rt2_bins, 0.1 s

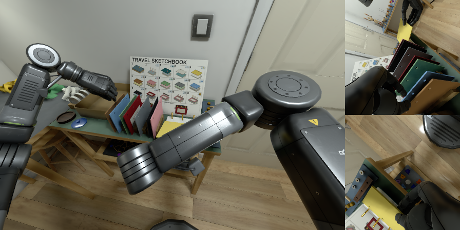R 422 14 899, 96 -16 -21, -24 -17 -96, 0, tips 15 39 124, 20 53 126, 5 52 124, -13 49 122, -27 51 110. L 577 311 964, 42 -5 -91, 12 99 0, 1, tips 15 -35 125, 16 -59 126, 6 -43 74, -10 -40 66, -21 -39 60. Base. Head 4 33. Camera 172 9 1259, 73 6 -68, 7 -100 -1

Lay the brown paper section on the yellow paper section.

0 139 127 130 129 122 129 255 128 128 128 128 128 128 128 128 128 128 128 128 128 128 128 128 128 128 128 128 128 252 128 128 128 128 128 128 128 128 128 128 128 128 128 128 128 128 128 128 128 128
